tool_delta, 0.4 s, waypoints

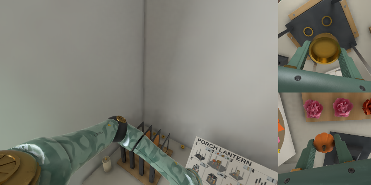R 670 653 -39, 1 100 0, -45 0 -90, 37. L 150 640 205, -1 100 -1, -19 1 98, 56. Base. Head 38 27. Camera 796, 0 46 89, 100 0 0

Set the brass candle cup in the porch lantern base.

R501500500501500500487 L500500500500500499489 B497513504 E499500
